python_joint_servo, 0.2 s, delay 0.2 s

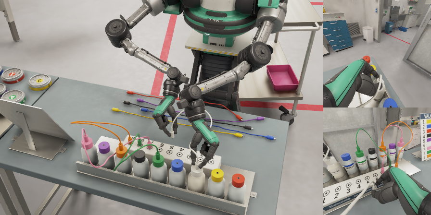R joints 65 38 -89 106 11 -68 139, 549 -50 88, 42 48 -77, 76 -65 1, 3, tips 15 33 124, 16 57 126, 6 45 63, -10 43 56, -22 42 51. L joints 70 -1 -55 41 3 -80 129, 730 102 160, 58 -15 -80, -18 -98 5, 2, tips 15 -34 124, 16 -57 125, 7 -45 63, -10 -43 56, -22 -41 51. Torso joints 334. Base. Camera 1527 286 1072, -72 -27 -64, -33 94 -3
right.servo_j([1.137, 0.665, -1.557, 1.848, 0.196, -1.194, 2.425])
right.gripper.move(0.003)
right.move_thumb(0.015, 0.033, 0.124)
right.move_index(0.016, 0.057, 0.126)
right.move_middle(0.006, 0.045, 0.063)
right.move_ring(-0.010, 0.043, 0.056)
right.move_little(-0.022, 0.042, 0.051)
left.servo_j([1.220, -0.014, -0.952, 0.721, 0.044, -1.393, 2.255])
left.gripper.move(0.002)
left.move_thumb(0.015, -0.034, 0.124)
left.move_index(0.016, -0.057, 0.125)
left.move_middle(0.007, -0.045, 0.063)
left.move_ring(-0.010, -0.043, 0.056)
left.move_little(-0.022, -0.041, 0.051)
torso.move(0.334)
base.move(0.000, 0.000, 0.000)

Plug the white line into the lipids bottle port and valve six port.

right.gripper.move(0.000)
right.move_thumb(0.017, 0.045, 0.121)
right.move_index(0.018, 0.045, 0.122)
right.move_little(-0.021, 0.041, 0.051)
left.servo_j([1.193, 0.029, -0.947, 0.825, 0.043, -1.444, 2.253])
left.gripper.move(0.016)
left.move_thumb(0.015, -0.024, 0.124)
left.move_index(0.015, -0.069, 0.125)
left.move_middle(0.006, -0.044, 0.074)
left.move_ring(-0.010, -0.040, 0.065)
left.move_little(-0.021, -0.040, 0.057)
